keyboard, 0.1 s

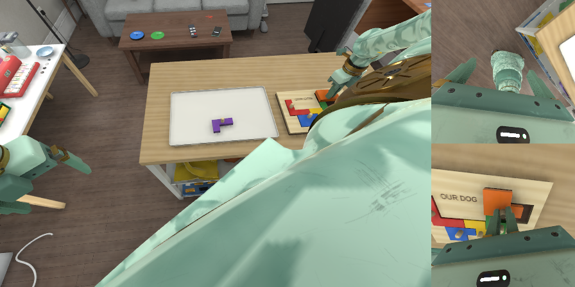R 475 539 514, 0 100 0, 91 0 41, 12. L -323 352 87, 0 100 0, 75 0 66, 110. Head -41 62. Camera 588, 0 88 47, 100 0 0

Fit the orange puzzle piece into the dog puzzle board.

R> f3 x12
